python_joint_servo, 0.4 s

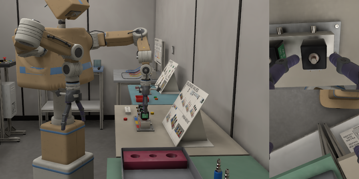R joints 111 47 -124 129 -67 -1 78, 299 -304 1017, 1 0 -100, 0 100 0, 126, tips 0 -74 146, 0 74 147. L joints 100 27 -126 97 -57 5 -82, 392 251 958, -1 -1 -100, 49 -87 0, 48, tips 0 33 146, 0 -32 147. Torso joints 627. Base. Camera 1120 -1435 1426, -42 89 -19, 90 43 1
right.servo_j([1.929, 0.816, -2.157, 2.258, -1.172, -0.021, 1.368])
right.gripper.move(0.126)
right.move_thumb(0.000, -0.074, 0.146)
right.move_index(0.000, 0.074, 0.147)
left.servo_j([1.739, 0.474, -2.201, 1.692, -1.003, 0.094, -1.439])
left.gripper.move(0.048)
left.move_thumb(0.000, 0.033, 0.146)
left.move_index(0.000, -0.032, 0.147)
torso.move(0.627)
base.move(0.000, 0.000, 0.000)

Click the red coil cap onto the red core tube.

right.servo_j([1.930, 0.816, -2.156, 2.259, -1.172, -0.021, 1.369])
left.servo_j([1.845, 0.572, -2.157, 1.866, -1.085, 0.105, -1.304])
left.gripper.move(0.059)
left.move_thumb(0.000, 0.038, 0.146)
left.move_index(0.000, -0.038, 0.147)
